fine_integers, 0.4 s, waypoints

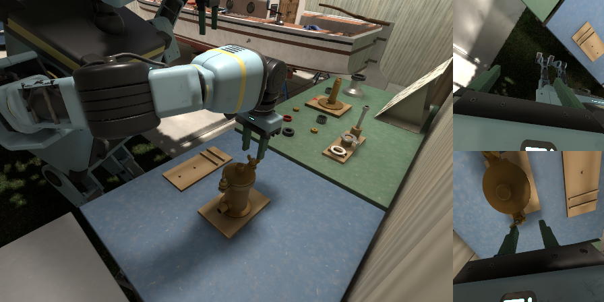R 537 -51 158, -1 0 -100, -86 51 1, 43. L 253 351 367, 0 0 -100, 0 -100 0, 110. Base. Camera 604 -567 536, -21 77 -60, 95 30 5
53730,-5114,15827,15474,-27308,-99,4305,25289,35082,36672,31412,3,8,11000,0,0,0

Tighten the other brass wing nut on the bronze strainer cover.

51611,-8157,15737,15478,-27340,-35,4370,25306,35028,36675,31415,1,1,11000,11,6,-2
